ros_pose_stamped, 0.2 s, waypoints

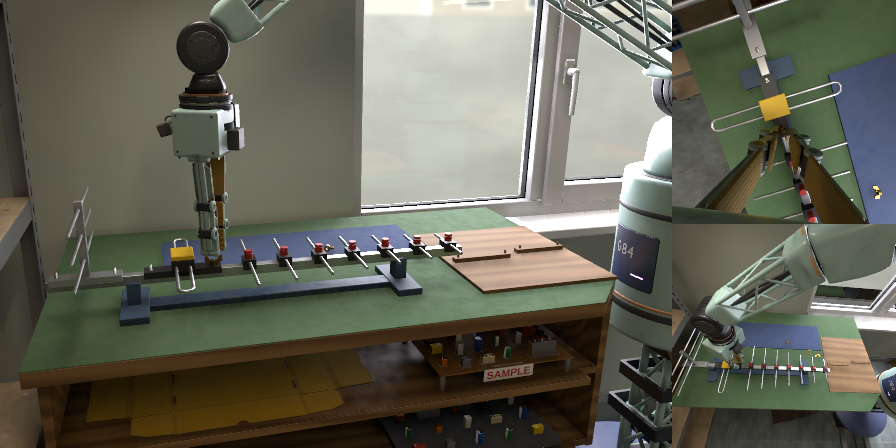R 985 -59 919, 0 0 -100, -41 -91 0, 22. Base. Camera 1041 1078 1293, -23 -93 -29, -97 24 0
pose: {position: {x: 0.9846, y: -0.0593, z: 0.9194}, orientation: {x: 0.978, y: -0.210, z: 0.001, w: 0.001}}
gripper: {position: 0.0220}
base: {forward: 0.0000, left: 0.0000, turn_left: 0.000}

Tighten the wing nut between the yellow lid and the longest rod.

pose: {position: {x: 0.9847, y: -0.0593, z: 0.9175}, orientation: {x: 0.997, y: -0.080, z: 0.001, w: 0.001}}
base: {forward: 0.0001, left: 0.0001, turn_left: 0.000}
